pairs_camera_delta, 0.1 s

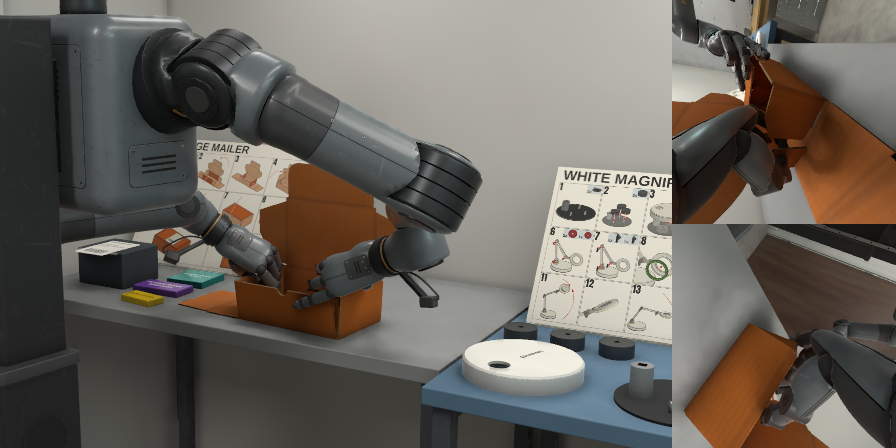R 0 104 1640, -21 15 97, -93 26 -24, 76, tips 18 0 123, 31 120 117, 6 64 126, -13 40 67. L -125 122 1795, 37 68 64, -81 -11 58, 0, tips 16 -38 107, 24 -52 109, 6 -45 62, -14 -43 57. Base. Camera 494, 1 -98 -19

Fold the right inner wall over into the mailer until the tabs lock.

R: position x=+1 y=+0 z=+1 grip=-10 thumb thumb_x=+1 thumb_y=+6 thumb_z=+0 index index_x=-1 index_y=-11 index_z=+5 middle middle_x=+0 middle_y=+0 middle_z=+0 ring ring_x=+0 ring_y=+0 ring_z=+0 | L: position x=+0 y=+2 z=+0 rotation rx=+0.0 ry=+0.0 rz=+0.3 thumb thumb_x=+7 thumb_y=-18 thumb_z=-11 index index_x=-1 index_y=+14 index_z=-11 middle middle_x=+0 middle_y=+0 middle_z=+2 ring ring_x=+0 ring_y=+0 ring_z=+0 | base forward=+0 left=+0 turn_left=+0.0
